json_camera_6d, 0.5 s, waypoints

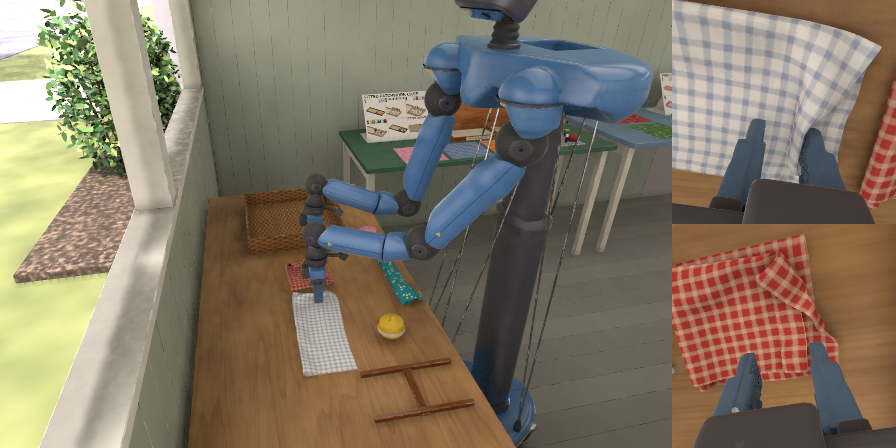R -89 74 1626, -10 93 37, -22 -38 90, 40. L -57 227 1470, 2 88 48, -13 -47 87, 30. Base. Camera 929, -2 -88 -48
{"right": {"position": [-0.089, 0.074, 1.626], "rotation": [-0.971, -0.009, -0.240, -0.219, -0.379, 0.899], "gripper": 0.040}, "left": {"position": [-0.057, 0.227, 1.470], "rotation": [-0.991, 0.084, -0.107, -0.134, -0.469, 0.873], "gripper": 0.030}, "base": [0.000, 0.000, 0.000]}

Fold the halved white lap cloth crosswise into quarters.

{"right": {"position": [-0.089, 0.074, 1.626], "rotation": [-0.971, -0.009, -0.240, -0.219, -0.379, 0.899], "gripper": 0.040}, "left": {"position": [-0.060, 0.205, 1.464], "rotation": [-1.000, 0.012, 0.027, 0.018, -0.473, 0.881], "gripper": 0.042}, "base": [0.000, 0.000, 0.000]}
